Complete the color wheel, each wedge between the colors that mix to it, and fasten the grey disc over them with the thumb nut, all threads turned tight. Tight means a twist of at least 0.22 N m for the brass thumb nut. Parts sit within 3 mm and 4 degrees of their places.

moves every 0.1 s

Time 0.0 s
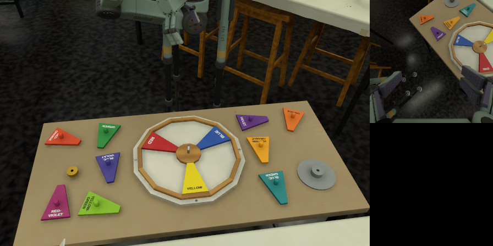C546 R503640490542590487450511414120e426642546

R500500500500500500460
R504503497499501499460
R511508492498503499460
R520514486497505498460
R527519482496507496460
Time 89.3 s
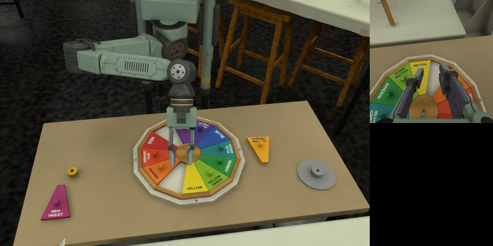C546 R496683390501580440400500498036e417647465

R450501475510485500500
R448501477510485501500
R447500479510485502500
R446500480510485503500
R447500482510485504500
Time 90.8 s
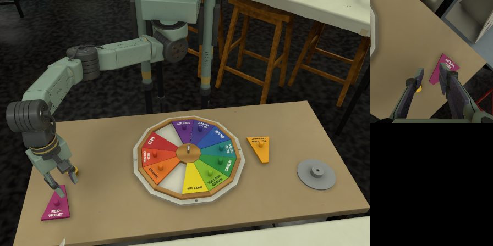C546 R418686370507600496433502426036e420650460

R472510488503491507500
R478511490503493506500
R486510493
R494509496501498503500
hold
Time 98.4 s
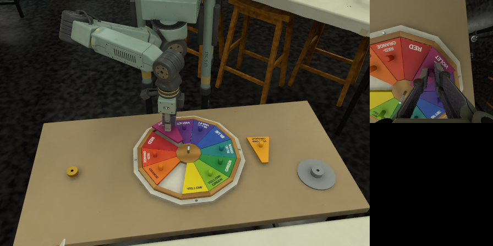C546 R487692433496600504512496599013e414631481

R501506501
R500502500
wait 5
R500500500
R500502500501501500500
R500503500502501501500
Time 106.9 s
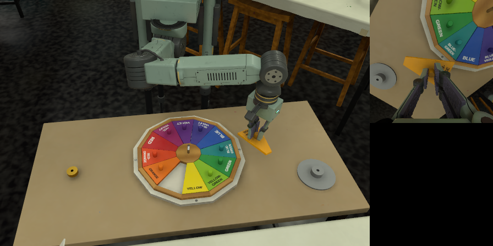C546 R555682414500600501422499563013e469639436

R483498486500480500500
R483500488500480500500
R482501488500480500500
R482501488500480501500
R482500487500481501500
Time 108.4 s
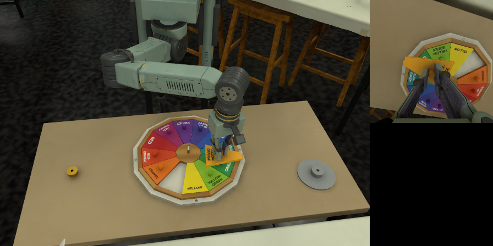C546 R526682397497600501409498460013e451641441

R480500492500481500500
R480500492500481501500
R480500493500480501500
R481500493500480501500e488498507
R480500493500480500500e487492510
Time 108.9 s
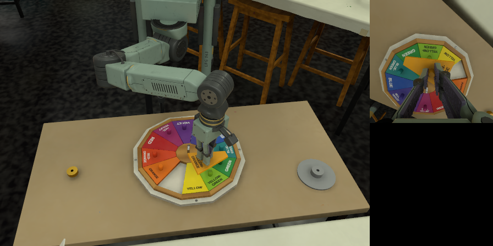C546 R515682393497600500429497430013e445642443

R480499494500480500500e488495509
R480500494499480500500
R480500494499480501500
R480501495500480501500
R480502495500480501500
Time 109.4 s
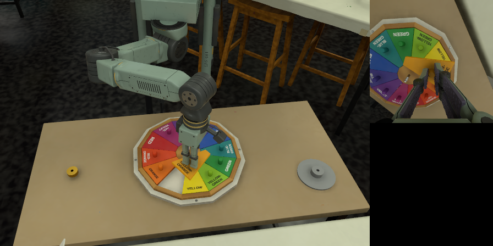C546 R505682390496600498459496409013e439643447

R481506495500481500500
R482509496500482500500e487502508
R484511497500484500500e488496510
R486512498499486500500e490497508
R489515498499488500500e490506505
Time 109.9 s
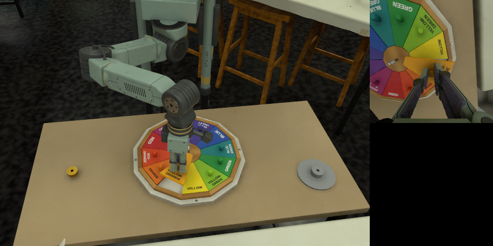C546 R496687388497600496488496401013e433643451

R491517498500491500500
R495516499500495500500
R498512500500497500500
R499506500
hold
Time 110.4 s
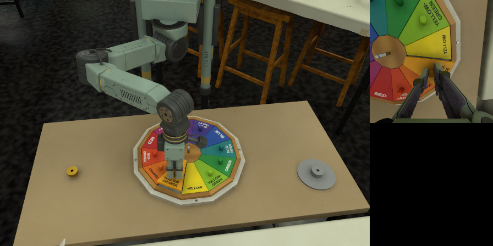C546 R493693387498600496498496400013e430647451

R500500500
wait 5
R500500500
R500501501499500501500
R500503501498500501500
R501504501497500501500
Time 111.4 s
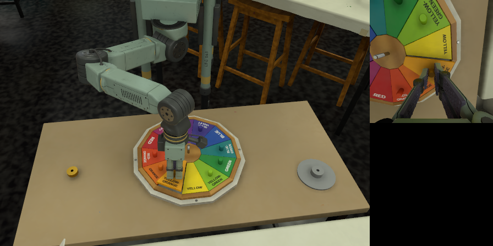C546 R493694388497600494498494400013e430647452

R501504501
R500504501498500501500
R500504501
R501503501
R501502501501500499500
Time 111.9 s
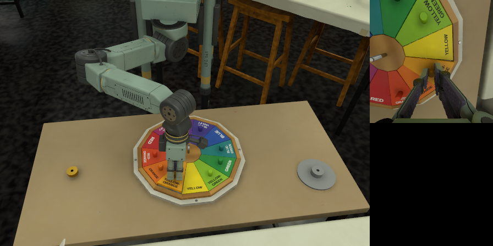C546 R494696388496600492498491400013e429648452

R500503500504500498500
R500504499506500497500
R500505499507500497500
R500504499505500498500
R499503500
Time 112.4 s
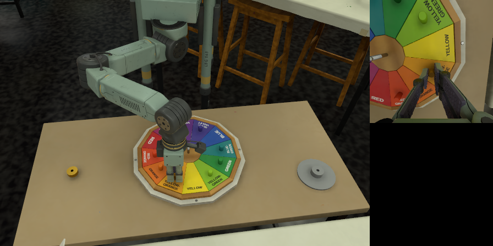C546 R493698387500600501498501400013e430650450

hold
hold
R500500500
R500500500500500500510
R500500500500500500507
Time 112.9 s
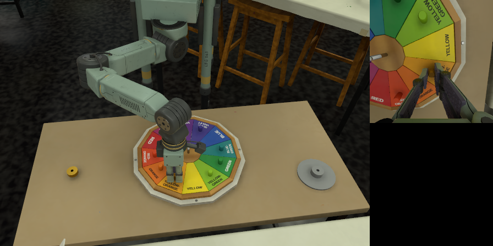C546 R493698388500600500498500400017e430650450

R500499500
hold
R500500500500500500512
R500500500
hold
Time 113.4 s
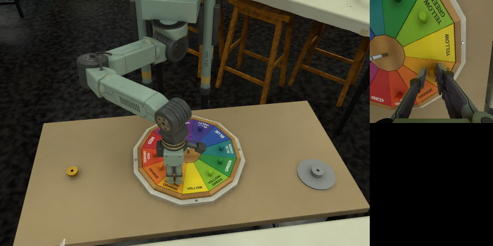C546 R493698388500600500498500400026e430650450

hold
hold
hold
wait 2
R502490500
R507479499500502499500
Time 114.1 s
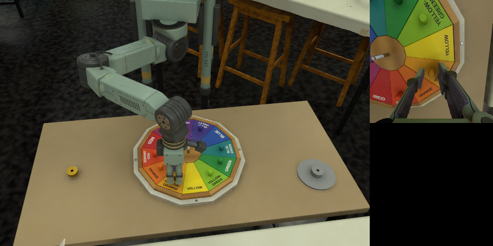C546 R494695387500600500498500400032e430650450

R518471498500505496500
R530471497500508492500
R543478497499511489500
R551486498498513488524
R554494499497515488500
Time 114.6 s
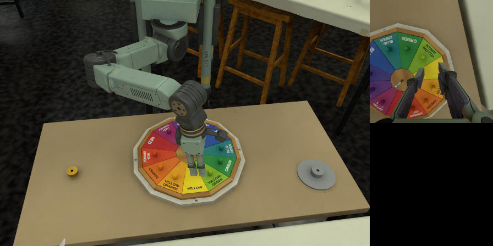C546 R514684386516599497480500402033e437646446

R556498501497515487500
R556500504496515486500
R556500507495515487500
R556500509494515487500
R555500511494514487500
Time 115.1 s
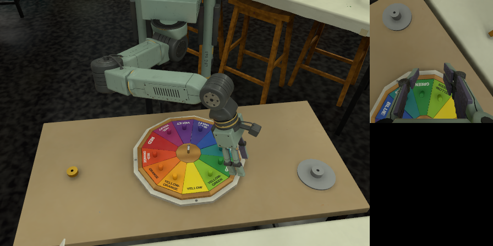C546 R543684389535592482454500411056e444647442

R552500512493514488500
R552500514492515488500
R551500516492515489500e517494494
R550500517492514489500e523492493
R549500518491514489500e528489493
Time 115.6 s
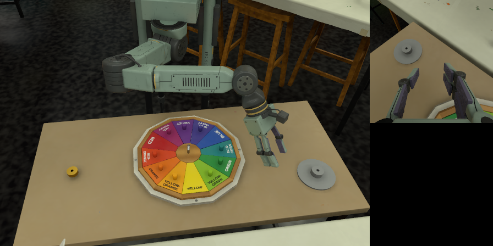C546 R570684396544580460432500426056e453644439

R547500519490515490500e533489492
R543502520490514491500e538490492
R539504519490513492500
R534507518491512493500
R528510516492510494500
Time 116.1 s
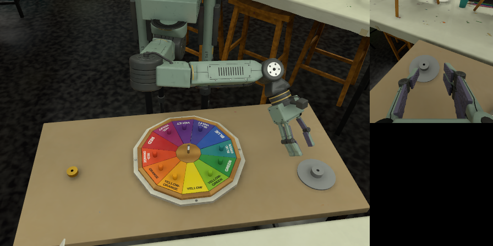C546 R590686406542565437417500445056e473640435

R522513512493508496500
R516515509495506497500
R509514506497504498500
R503512503499502499500
R501507501
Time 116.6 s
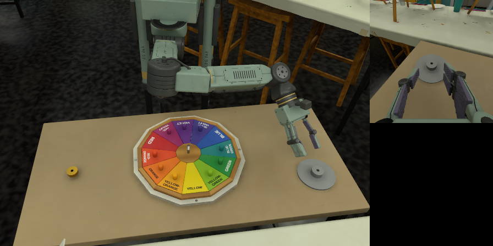C546 R596692409539559430412500452056e485642433

hold
hold
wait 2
R504501492
R508503484
R511506478
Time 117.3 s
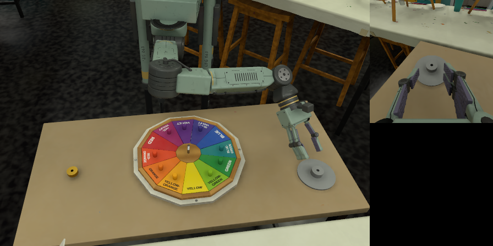C546 R598693406539559430412500452056e486644432

R511508477
R509511481
R507513487500500500492
R505512492
R502510496
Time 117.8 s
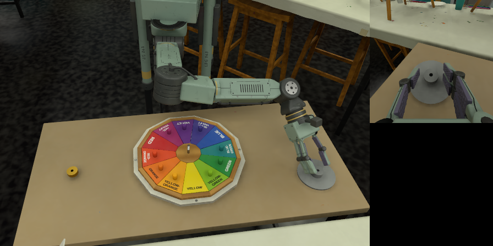C546 R603699397539560430412500452051e490649431

R501505499
hold
R500500500
R500500500500500500477
hold
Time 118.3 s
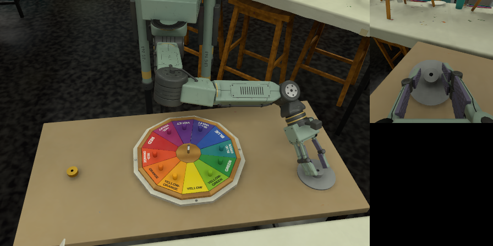C546 R603700397539560430412500452046e490650431

hold
hold
hold
hold
hold
hold
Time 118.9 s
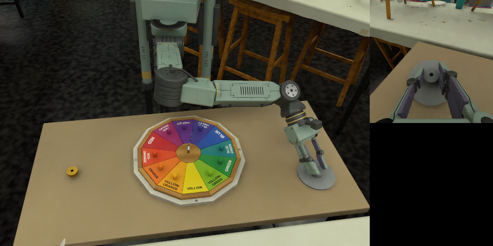C546 R603700397539560430412500452033e490650431

R499490500e498491502
R496479501500501500500
R489467502500503500500
R479462503500505500500
R467463505500508500500e478484505
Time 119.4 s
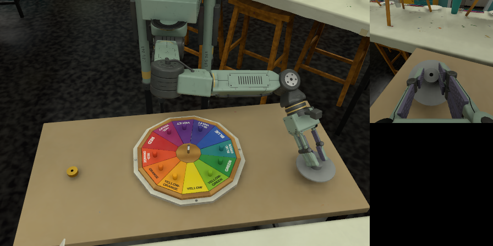C546 R598688398536559428411500455032e486642433

R457470505500511500500e475494503
R451483501500514500500e474496503
R447492498500516501500e474494504
R445498499500516501500e473493506
R442500503500516501500
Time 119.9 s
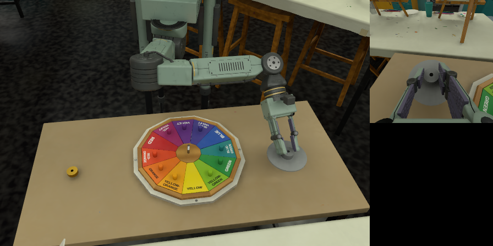C546 R573679399519559422403500477032e472639435

R442501505500516500500
R442500506500516500500
R442501507501515501500
R443501508501514501500
R442501510500515501500
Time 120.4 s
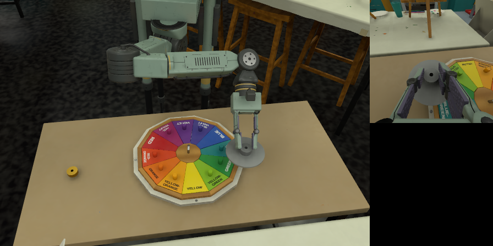C546 R543679403498560420400500503032e455637441

R443500512500515500500
R446501513500514500500e469494518
R448502513500513500500e469489522
R455503513501511501500
R462504512501509501500
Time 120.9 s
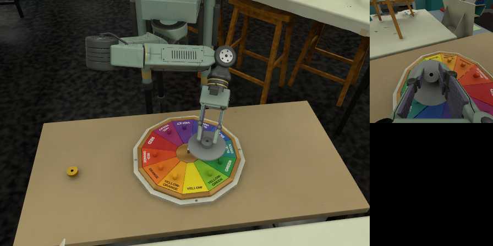C546 R516680410480560422403500525032e439633451

R469506510501508500500
R475507509500507500500
R483507507
R490507504500502501500
hold
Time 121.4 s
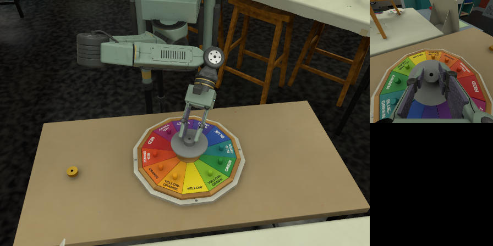C546 R504683414473560425406500534032e432635455

R499501500500501500500
hold
hold
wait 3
R501501500
R501503500
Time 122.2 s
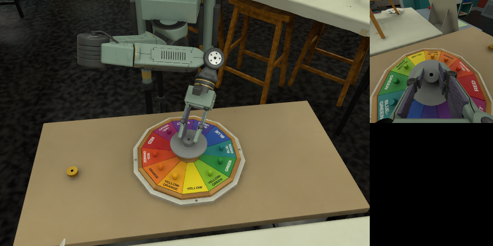C546 R504684414472560425406500535032e432635455

R500505500
R500506500
R500505500
R500505501
R500505501
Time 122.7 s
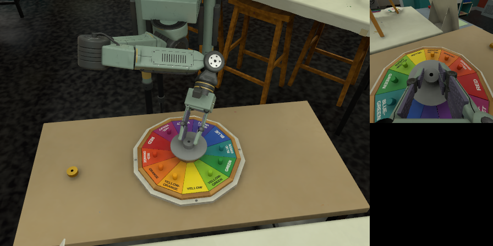C546 R504686414472560425406500535033e432636454

R500505500
R500506500
R500505500
R500504500
hold
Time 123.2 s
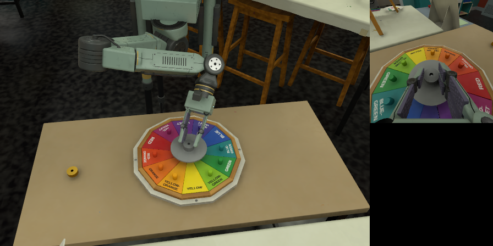C546 R504689414472560425406500535033e433637454

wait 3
R499501500
R499502500
R500503500
R500504500
R500505500
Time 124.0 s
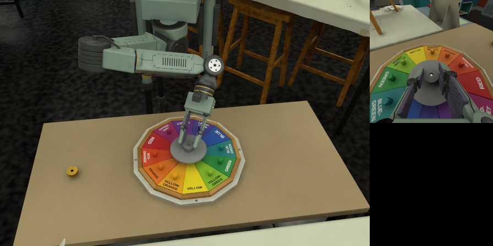C546 R504690414472560425406500535033e433637453

R500505500
R500505500
R500505500
R500505500
R500505500
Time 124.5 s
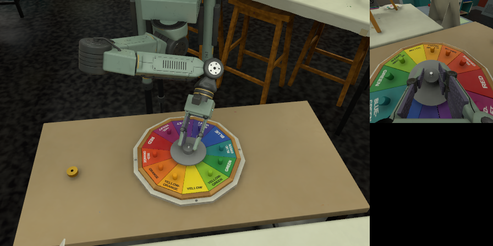C546 R504693414472560425406500535033e433638453

R500505500
hold
R500502500
hold
hold
